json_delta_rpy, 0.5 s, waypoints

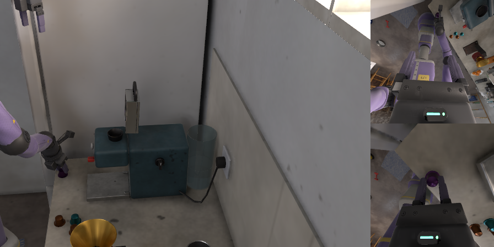R 316 -92 31, 33 8 -94, 25 -97 1, 24. L 325 -45 565, 0 0 -100, 0 -100 0, 68. Camera -393 -1101 1024, 69 46 -55, 58 -81 5

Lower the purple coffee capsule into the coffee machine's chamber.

{"right": {"position": {"x": 1.4, "y": -4.4, "z": 61.0}, "rotation": {"roll": -0.3, "pitch": -0.2, "yaw": -1.0}, "grip": 0.24}}
